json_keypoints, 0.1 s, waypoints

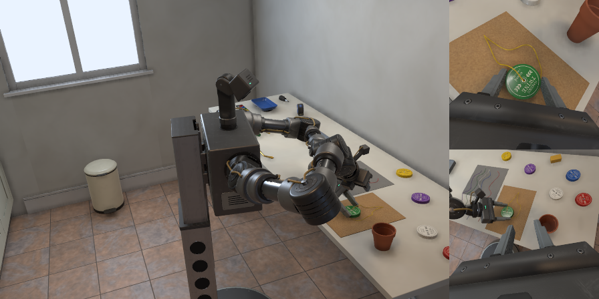R 449 -275 242, 51 43 -74, 65 -76 0, 40. L 503 -96 23, 50 -50 -71, -71 -71 0, 69. Base. Camera -107 -1478 1019, 8 90 -43, 99 -13 -7
{"right": {"points": [387.8, -326.7, 331.5, 429.9, -252.0, 242.4, 468.7, -297.7, 242.6]}, "left": {"points": [442.6, -36.0, 107.5, 471.4, -127.2, 22.5, 534.2, -64.1, 22.7]}, "base": [0.0, 0.0, 0.000]}

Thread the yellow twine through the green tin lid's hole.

{"right": {"points": [387.8, -327.7, 330.4, 429.7, -252.8, 241.4, 468.7, -298.3, 241.5]}, "left": {"points": [443.5, -35.2, 107.2, 476.6, -121.8, 22.4, 529.9, -69.4, 22.5]}, "base": [0.2, 0.0, 0.001]}
